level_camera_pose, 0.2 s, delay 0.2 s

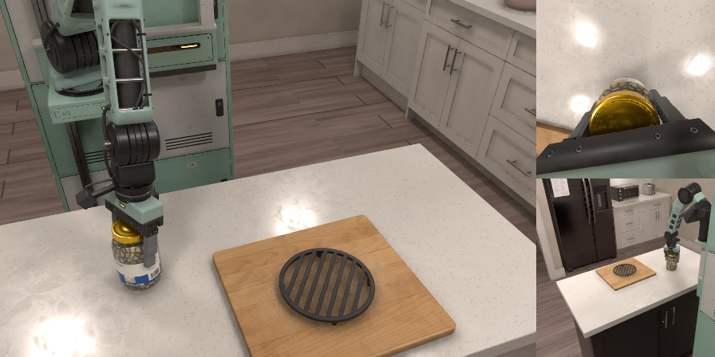R -251 640 659, -12 98 -13, -75 -1 66, 81. Camera 720, 0 59 81, 100 0 0
R437660415488598487425499566081

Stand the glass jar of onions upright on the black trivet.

R437648415488599487425499566071
